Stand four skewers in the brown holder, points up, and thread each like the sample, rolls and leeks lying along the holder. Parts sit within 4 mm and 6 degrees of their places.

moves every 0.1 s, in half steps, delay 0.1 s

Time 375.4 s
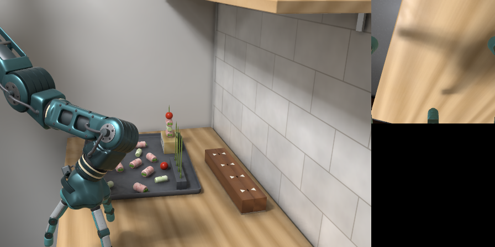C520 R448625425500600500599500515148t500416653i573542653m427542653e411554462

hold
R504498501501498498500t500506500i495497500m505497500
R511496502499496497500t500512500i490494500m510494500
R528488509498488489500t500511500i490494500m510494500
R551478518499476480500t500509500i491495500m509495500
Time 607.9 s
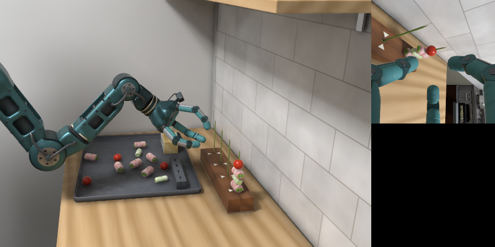C520 R508596498587534465494437423045t500469653i527516652m473515653e406603483

R450504524431454480500
R450504524430454482500
R450502524429454483500
R450502524426454484500
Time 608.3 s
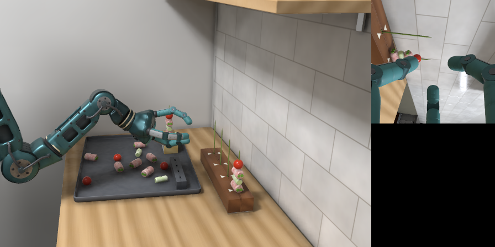C520 R498596504599507488502407463045t500469653i527516652m473515653e390608478

R450500527427454487500
R450500527427456490500
R450500527426456491500
R450498527426456496500
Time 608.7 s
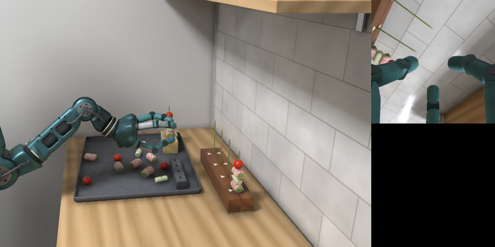C520 R487596510598500521496401517045t500469653i527516652m473515653e379610473

R450496527425456497500
R449498529425456500500
R449498529426458503500
R451496530425458505500
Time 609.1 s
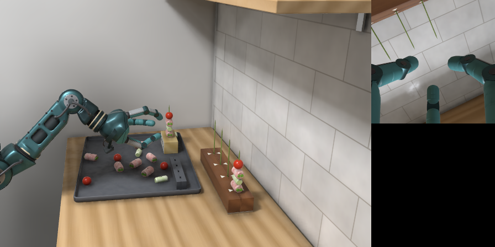C520 R475596517586518548481424563045t500469653i527516652m473515653e377610472

R452496532425456507500
R452496532426456510500
R452502532424458512500
R450516534425458515500
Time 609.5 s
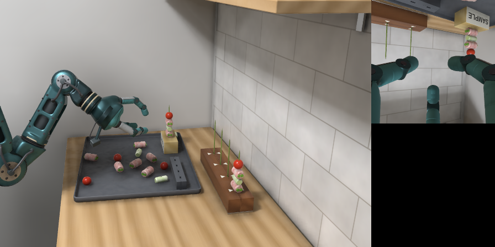C520 R464596523568551553460465585045t500469653i527516652m473515653e384609479

R449544536426458517500
R450572534427460518500
R457586529436464517500
R464586524447470515500
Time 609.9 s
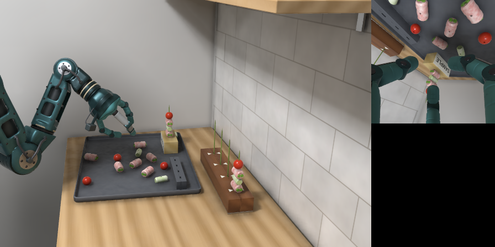C520 R453605530546582533436505577045t500469653i527516652m473515653e388607488

R477566516466482511500
R489538509484490506500
R496516502
hold
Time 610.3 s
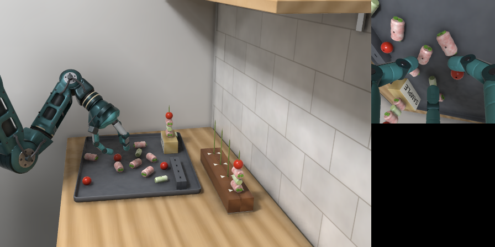C520 R447620533535592515425519563045t500469653i527516652m473515653e385607489

R500500500500500500500
hold
R500500500
R501508498
